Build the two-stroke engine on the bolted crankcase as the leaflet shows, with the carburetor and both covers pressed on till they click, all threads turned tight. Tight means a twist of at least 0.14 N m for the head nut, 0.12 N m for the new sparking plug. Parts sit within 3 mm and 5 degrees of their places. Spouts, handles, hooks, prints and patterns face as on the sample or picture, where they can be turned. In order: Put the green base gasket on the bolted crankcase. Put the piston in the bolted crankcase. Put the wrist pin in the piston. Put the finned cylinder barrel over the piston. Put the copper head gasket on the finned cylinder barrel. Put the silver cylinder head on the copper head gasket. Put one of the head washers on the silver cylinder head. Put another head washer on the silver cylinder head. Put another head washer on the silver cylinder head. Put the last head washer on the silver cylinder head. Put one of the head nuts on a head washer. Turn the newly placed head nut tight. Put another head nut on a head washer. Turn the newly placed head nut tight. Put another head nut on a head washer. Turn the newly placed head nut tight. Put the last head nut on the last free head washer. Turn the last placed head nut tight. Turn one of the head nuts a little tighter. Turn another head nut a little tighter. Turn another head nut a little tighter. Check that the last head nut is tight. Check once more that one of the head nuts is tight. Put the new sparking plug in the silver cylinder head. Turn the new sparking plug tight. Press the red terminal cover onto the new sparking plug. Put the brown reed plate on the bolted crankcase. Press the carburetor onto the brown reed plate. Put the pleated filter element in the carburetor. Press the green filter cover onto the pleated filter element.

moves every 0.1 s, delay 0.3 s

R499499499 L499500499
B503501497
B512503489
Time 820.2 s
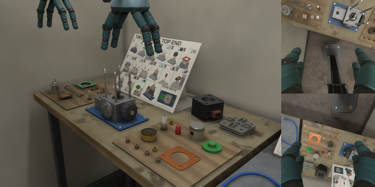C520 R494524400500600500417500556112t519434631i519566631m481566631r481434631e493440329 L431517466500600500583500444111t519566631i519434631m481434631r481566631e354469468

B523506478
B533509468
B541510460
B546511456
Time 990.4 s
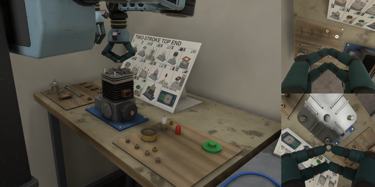C520 R480555489500600500400500508009t519488609i519513609m481507608r481494608e525497427 L449541534500600500579500439000t519506628i519496628m481495628r481506628e377480507

Lt500496498i500505497m500505497r500495497
Lt500488494i500517491m500517490r500482490
R501500498 Lt500482490i500525484m500525483r500475483
Lt500487494i500519489m500519488r500481488
Lt500494497i500510495m500510494r500490494
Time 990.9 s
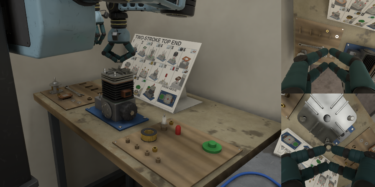C520 R480555489500600500400500508009t519488609i519513609m481507608r481494608e525497426 L449541534500600500579500439000t519509629i519494628m481493629r481508629e377480507

Lt500501501i500500501m500501500r500500501
Lt500503501i500496501m500497501r500503501
Li500497501m500497501r500503501
Lt500501500i500499500m500499500r500501500
Lt500491496i500513493m500513493r500487493
Lt500483492i500523486m500524486r500476486
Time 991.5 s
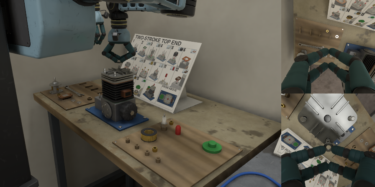C520 R480555489500600500400500508009t519488609i519513609m481507608r481494608e525497426 L449541534500600500579500439000t519509630i519494629m481493628r481508629e377480507

Lt500483491i500524485m500524485r500475484
Lt500487493i500519488m500519488r500480488
R500500497501500500500 Lt500494497i500510494m500510494r500489494
R501502496 Lt500501500i500501500m500501500r500499500
R501504495 Lt500504502i500496502m500497502r500503502
R501505496501500500500 Lt500503501m500497501r500503501
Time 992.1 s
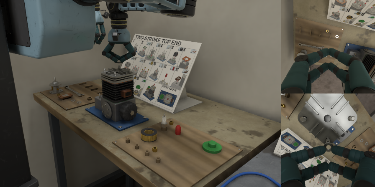C520 R480555489500600500400500508009t519488609i519513609m481507608r481494608e525497426 L449541534500600500579500439000t519506628i519496627m481495627r481506628e377480507

R500505497 Li500497501m500498501
R500504497 Lt500493497i500509495m500509495r500490495
R500503498 Lt500485493i500520488m500521488r500479488
R500503498 Lt500483491i500524484m500525484r500475484
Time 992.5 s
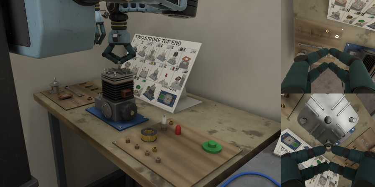C520 R480556488500600501400500508009t519488609i519513609m481507608r481494608e526497425 L449541534500600500579500439000t519510630i519493629m481493629r481508629e377480507

R501504498 Lt500490494i500516490m500517490r500483490
R500506498 Lt500497499i500506497m500508497r500492497
R500506498 Lt500503502i500497502m500498502r500502502
R500506499 Lt500503502i500496502m500497502r500503502
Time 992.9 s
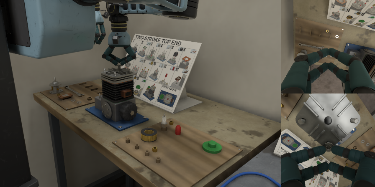C520 R480558488500600502400500508008t519489609i519513609m481507608r481494608e526498425 L449541534500600500579500439000t519506628i519496627m481495627r481505628e377480507

R500505499 Lr500502500
Lt500498499i500503499m500503498r500497498
R500501498 Lt500489494i500515492m500516491r500484491
Lt500482490i500525484m500526483r500474484
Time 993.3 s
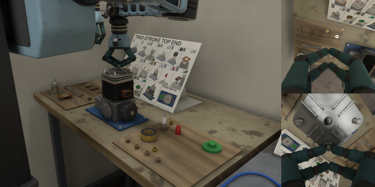C520 R480560488500600502400500508008t519489609i519513609m481507608r481494608e526499425 L449541534500600500579500439000t519509630i519494629m481493629r481508629e377480507

Lt500486492i500521487m500522486r500478486
Lt500493497i500511494m500513493r500488493
Lt500499500i500502499m500503499r500497499
Lt500503501i500496501m500498501r500503501
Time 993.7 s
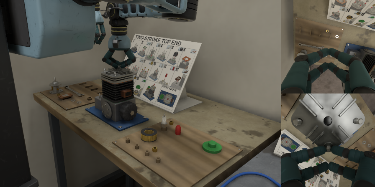C520 R480561488500600502400500508008t519489609i519513609m481507608r481494608e526499425 L449541534500600500579500439000t519506628i519496627m481495628r481505628e377480507

Rt500502499i500497498m500499499r500501499 Lt500503501m500498501
R501500499t500501500i500499500m500499500r500501500 Li500498501
Rt500499500i500501500m500501500r500499500 Lt500492497i500511495m500511494r500489494
Rt500496500i500504500m500504500r500496500 Lt500484492i500522487m500522486r500478486
Ri500504500 Lt500483490i500524484m500524483r500476484
Ri500501500m500506500r500493500 Lt500491495i500514492m500515491r500485492
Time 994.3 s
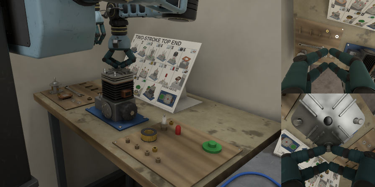C520 R480561488500600502400500508008t519489609i519513609m481507608r481494608e526499425 L449541534500600500579500439001t519510630i519493629m481493629r481508629e377480507

Rm500505501 Lt500498499i500505498m500505498r500495498
Rr500496501 Lt500503502i500496502m500497502r500503502
Rr500498501 Lt500503502m500497502
R500499498 Lt500502501m500498501r500502501
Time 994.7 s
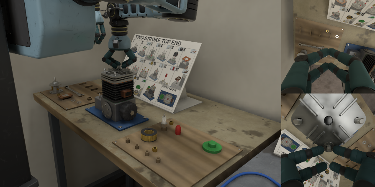C520 R481561488500600502400500508015t519485609i519516609m481511608r481489608e526500425 L449541534500600500579500439000t519506628i519496627m481495627r481506627e377480507

Lt500496498i500505497m500506497r500494497
Lt500488493i500517490m500518489r500482490
Rm500501500 Lt500482490i500525484m500526483r500474484
Lt500487493i500519489m500520488r500480488
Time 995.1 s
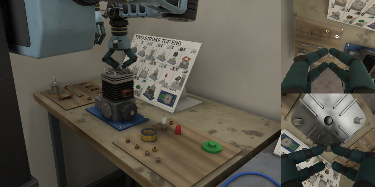C520 R480561488500600502400500508014t519485609i519515609m481514609r481486609e526500425 L449541534500600500579500439001t519510630i519493629m481492629r481508629e377480507

Lt500494498i500510496m500510495r500490495
Lt500501501i500500501m500501500r500499500
Lt500504502i500496502m500497502r500504502
Lt500513505i500484506m500486505r500516506
Lt500528507i500465508m500462508r500532507
Lt500544504i500453505m500454505r500548505
Lt500541499i500457499m500456499r500546499
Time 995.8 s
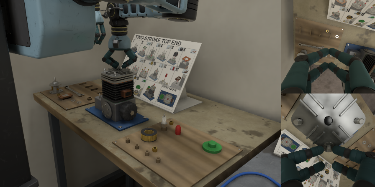C520 R480561488500600502400500508014t519485609i519515609m481515609r481486609e526500425 L449541534500600500579500439000t519509630i519494629m481493629r481507629e377480507

Lt500529495i500466494m500467494r500535494
Lt500517495i500480495r500518495
Lt500508497i500490497m500491497r500508497
Lr500502499
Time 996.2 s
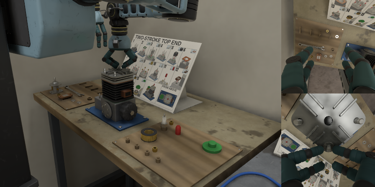C520 R480561488500600502400500508014t519485609i519515609m481515609r481486609e526500425 L449541534500600500579500439083t519551636i519452636m481451636r481550637e377480507

R500498498 L500499497t500491499i500509499m500509499r500490499
R500496498 L499500495500499500500t500488500i500512500m500512500r500487500
R500491498 L497504490500497500500t500489499
R500485498 L493511483500493500500t500489500i500510499m500509499r500491499
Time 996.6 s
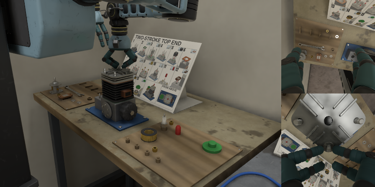C520 R480561488500600502400500508014t519485609i519515609m481515609r481486609e526500425 L449541534500600500579500439111t519567631i519433631m481433632r481568632e377480507

R504480495500499500500 L490521474500487500500t500488499i500510499m500509499r500490499
R511480487500498500500 L487533466500481500500t500487493i500511499m500510499r500490499
R523482475500495500500 L485543462500475500500t500487487i500512491m500511494r500489492
R537488460500492500500 L486548461500470500500t500484483i500514486m500513488r500487487
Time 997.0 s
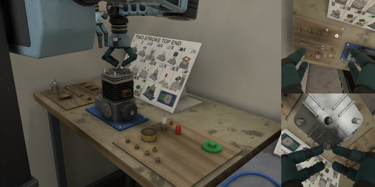C520 R480558488500600502400500508014t519485609i519515609m481515609r481486609e526498425 L448543532500600500582500442091t519553631i519446632m481445632r481554632e376481506

R548494449500489500500 L486551462500467500500t500487487i500516483m500517483r500483483
R555500441499486500500 L487552464500466500500t500490490i500513486m500514485r500486486
R557503438498484500500 L487553465500466500500t500492495i500509490m500510489r500490490
R558504437498483500500 L487554466500467500500t500491498i500508494m500508493r500492494e501514500
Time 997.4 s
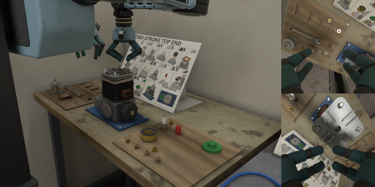C520 R487552481500600502400500503014t519485609i519515609m481515609r481486609e535496419 L443556520500600500594500466057t519534619i519461625m481459627r481541625e370485505

R557504438498483500500e530494427 L487555467500470500500t500496499i500509497m500508496r500492496
R557503437498483499500e523491423 L487554470500474500500i500500499m500503499r500498499
R556502439498485499500e515490423 L489548473500479499500t500495498i500505497m500505497r500495497
R553501442499487500500 L492537479500486499500t500499500i500502499m500502499r500498499
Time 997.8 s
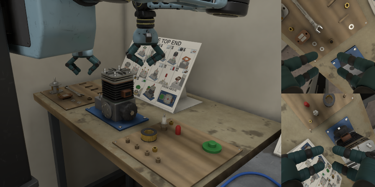C520 R506552461499600502401500485014t519485609i519515609m481515609r481485609e551495398 L439575509499600500600501505031t519522609i519475610m481474611r481526611e369491504

R546501450499490500500 L494525486500492499500t500496498i500509496m500508496r500492496
R535500461 L497513493t500500501i500500501m500501500r500499500
R523500474499496499500 L498505497t500496498i500505497m500506497r500494497
R512500486 Lt500502501i500499502m500499502r500501502
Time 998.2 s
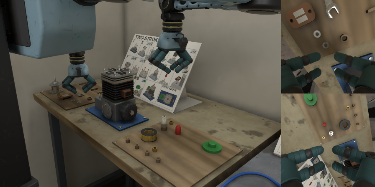C520 R526553441499600501405500468014t519485609i519515609m481515609r481485609e557492371 L436592499500600500595500532021t519517608i519480608m481479609r481520608e371496504

Lt500502501
Lm500498502
hold
hold
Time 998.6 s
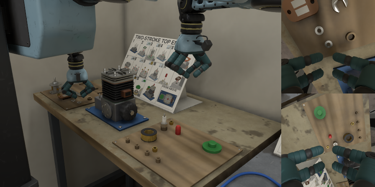C520 R535553431499600501408500462014t519485609i519515609m481515609r481485609e556491357 L435595498500600500594500534015t519515608i519484607m481484607r481516607e371498504

hold
hold
R499500500
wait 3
L499493500
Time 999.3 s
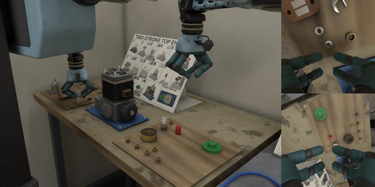C520 R536553431500600501408500462014t519485609i519515609m481515609r481485609e556491357 L435595498500600500594500534019t519518609i519482609m481482609r481518609e371498504

L499484502
L498470504
L497459505
L496453506
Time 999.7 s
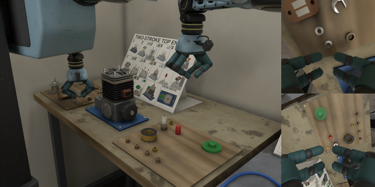C520 R536553431500600501408500462014t519485609i519515609m481515609r481485609e556491357 L435594498500600500594500534019t519518609i519482609m481482609r481518609e371498504

L496452506
L497459505
L498469504
L499482502
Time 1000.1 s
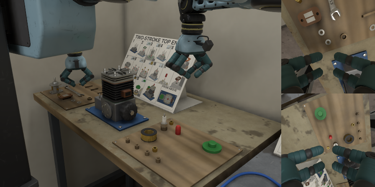C520 R536553431500600501408500462014t519485609i519515609m481515609r481485609e556491357 L434580500500600500594499534019t519518609i519482609m481482609r481518609e366493502

hold
hold
L499499499
hold
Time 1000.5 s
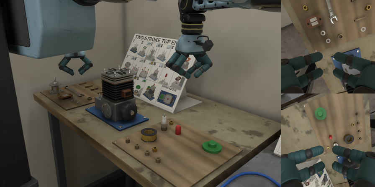C520 R536553431500600501408500462014t519485609i519515609m481515609r481485609e556491357 L434571501500600500594500534019t519518609i519482609m481482609r481518609e361490500

hold
L499507498
L500515497
L501529495
L503540494500500500500
L502547492
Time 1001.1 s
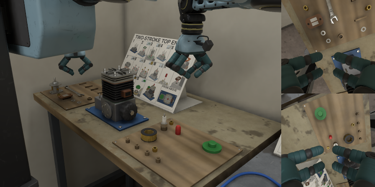C520 R536553431500600501408500462014t519485609i519515609m481515609r481485609e556491357 L433572501500600500594500534019t519518609i519482609m481482609r481518609e361490500

L502548492500499500500e522517507
L502540493e519513506
L501529495
L500517496
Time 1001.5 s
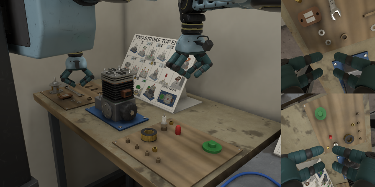C520 R536553431500600501408500462014t519485609i519515609m481515609r481485609e556491357 L435585499499600500594501535019t519518609i519482609m481482609r481518609e366494502

hold
hold
hold
hold
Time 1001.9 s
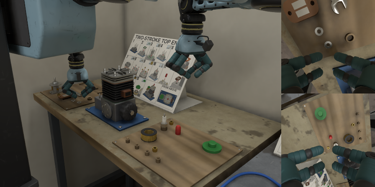C520 R536553431500600501408500462014t519485609i519515609m481515609r481485609e556491357 L435595498500600500594501535019t519518609i519482609m481482609r481518609e371498504

hold
hold
L499499500
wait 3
L499501500
L499502501
L499503501
L499504502
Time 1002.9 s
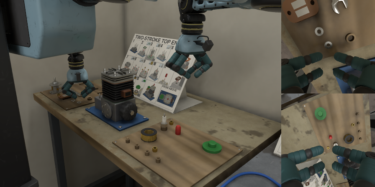C520 R536553431500600501408500462014t519485609i519515609m481515609r481485609e556491357 L435595498500600500594500535019t519518609i519482609m481482609r481518609e371498504

L499505502
L499506502
L499506501
L499506501
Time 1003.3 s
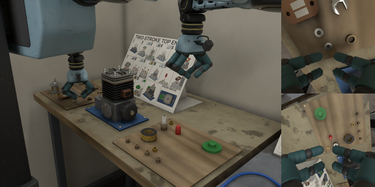C520 R536553431500600501408500462014t519485609i519515609m481515609r481485609e556491357 L435596499500600500594500535019t519518609i519482609m481482609r481518609e372498504

L499507500
L499507499
L499507499
L499507500
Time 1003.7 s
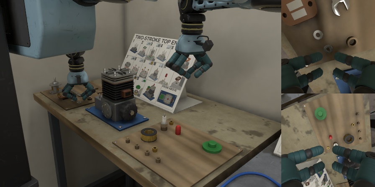C520 R536553431500600501408500462014t519485609i519515609m481515609r481485609e556491357 L435598500500600500594500535019t519518609i519482609m481482609r481518609e372499504

L499506500
L500506499
L500506499
L500506499
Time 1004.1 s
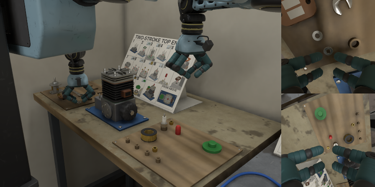C520 R536553431500600501408500462014t519485609i519515609m481515609r481485609e556491357 L434601500500600500594500535019t519518609i519482609m481482609r481518609e373500504

L499505499
L499503499
L499503499
L499503499
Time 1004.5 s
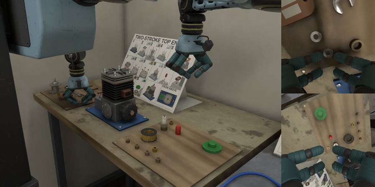C520 R536553431500600501408500462014t519485609i519515609m481515609r481485609e556491357 L435603500500600500594500535019t519518609i519482609m481482609r481518609e374502504

L499499499
hold
Li500499501
hold
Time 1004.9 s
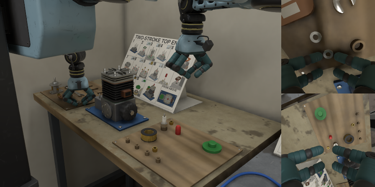C520 R536553431500600501408500462014t519485609i519515609m481515609r481485609e556491357 L435604500500600500594500535019t519518609i519482609m481482608r481518609e375502504

Lt500500501
hold
L500500500t500495500i500505500m500505500r500495500
hold
Lt500495500i500505500m500505500r500495500
Lt500495500i500505500m500505500r500495500
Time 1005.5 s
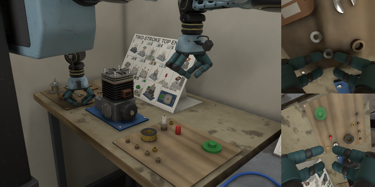C520 R536553431500600501408500462014t519485609i519515609m481515609r481485609e556491357 L434604500500600500594500535019t519518609i519482609m481482609r481518609e374502504

L499500499t500495500i500505500m500505500r500495500
L499501499t500499500i500501500m500505500r500495500
Lt500500499m500505500r500495500
Lm500505500r500495500
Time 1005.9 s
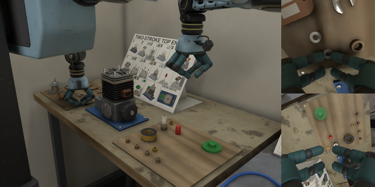C520 R536553431500600501408500462014t519485609i519515609m481515609r481485609e556491357 L435604500500600500594500535009t519512610i519487610m481488609r481512609e374502504

L499500499t500498499i500502499m500500499r500500499
L499500499t500496499i500504498m500502498r500498498
Lt500496498i500505497m500502497r500497497
hold
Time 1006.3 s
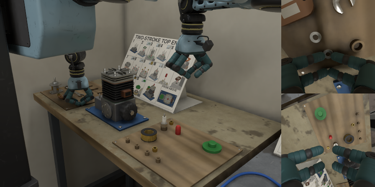C520 R536553431500600501408500462014t519485609i519515609m481515609r481485609e556491357 L435604500500600500594500535009t519513609i519487609m481493609r481507610e374502504

Lr500498498
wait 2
L499497499
L499494499
L500486499500499500500
L502477498500497500500
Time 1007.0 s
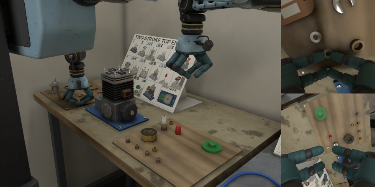C520 R536553431500600501408500462014t519485609i519515609m481515609r481485609e556491357 L435604500500600500594500535009t519512610i519487610m481493608r481506608e374502504

L506463496500493500500
L511450494500489500500
L516441491500484500500
L520438489500480500500
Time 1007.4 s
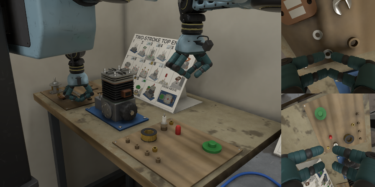C520 R536553431500600501408500462014t519485609i519515609m481515609r481485609e556491357 L435598499500600500593500537009t519512610i519487610m481493608r481506608e373500504

L525439487500477500500e511483506
L529442485500475501500
L534446482500474501500
L538451479499473500500
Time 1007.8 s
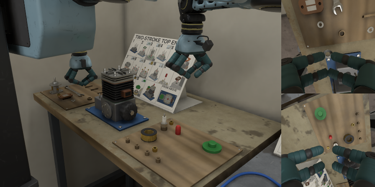C520 R536553431500600501408500462014t519485609i519515609m481515609r481485609e556491357 L441579497500600500584500554009t519512610i519487610m481493607r481506608e370495504

L544459476499472500500
L548467474499472500500
L553477472500472500500e561493505
L556485471500473500500
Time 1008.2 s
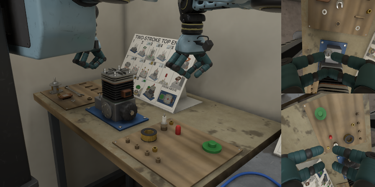C520 R536553431500600501408500462014t519485609i519515609m481515609r481485609e556491357 L453561491500600500563500577009t519512610i519487610m481493607r481506608e378490507

L558494469500475500500
L559500469500477499500
L556504470500480499500
L551505473500484499500
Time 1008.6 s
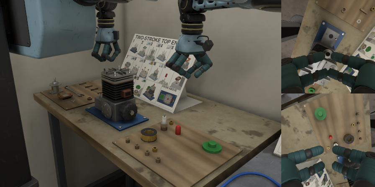C520 R536553431500600501408500462014t519485609i519515609m481515609r481485609e556491357 L471553482499600500535500594009t519512610i519487610m481493607r481506608e398488509

L540503479500489498500
L528502485500493498500
L514501492
L505501496500498499500
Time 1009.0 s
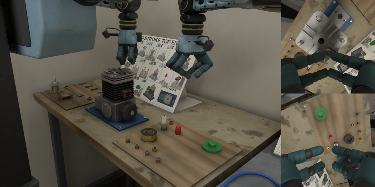C520 R536554431500600501408500462014t519485609i519515609m481515609r481485609e556491357 L490554473498600500513500599009t519512610i519487610m481493607r481506608e420490505

L500500499
hold
hold
hold
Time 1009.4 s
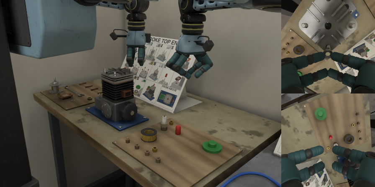C520 R536553431500600501408500462014t519485609i519515609m481515609r481485609e556491357 L496555470499600500508500600009t519512610i519487610m481493607r481506608e427491502

hold
hold
L498500501
hold
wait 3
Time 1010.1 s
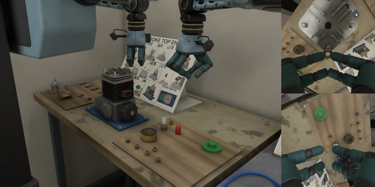C520 R536554431500600501408500462014t519485609i519515609m481515609r481485609e556491357 L496555470500600500508500600009t519512610i519487610m481493607r481506608e427491502

L497500499
L495502500
L494504500
L495505500499500500500
L496505499
L498504500
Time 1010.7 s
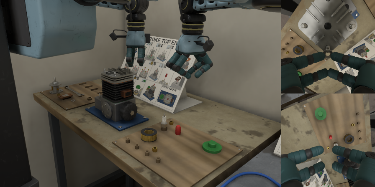C520 R536554431500600501408500462014t519485609i519515609m481515609r481485609e556491357 L496555470500600500508500600009t519512610i519487610m481493607r481506608e427491502

L498503500
L498503500
L498504499
L498505500
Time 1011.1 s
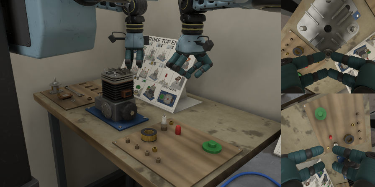C520 R536554431500600501408500462014t519485609i519515609m481515609r481485609e556491357 L495557470500600499508501600009t519512610i519487610m481493607r481506608e426492502

L499506500
L499507500
hold
L498503500
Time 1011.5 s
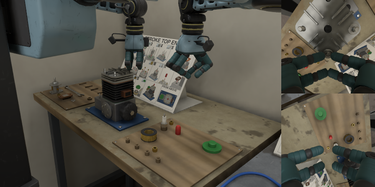C520 R536554431500600501408500462014t519485609i519515609m481515609r481485609e556491357 L495558470500600499508501600009t519512610i519487610m481493607r481506608e426492502

hold
hold
L499500499
hold
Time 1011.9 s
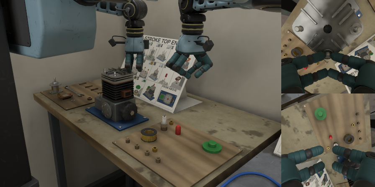C520 R536554431500600501408500462014t519485609i519515609m481515609r481485609e556491357 L495560470499600499508501600009t519512610i519487610m481493607r481506608e426493502

hold
Lt500497498i500505497
Lt500499499i500502499m500501500r500499500
Lt500501500i500499500m500499500r500501500
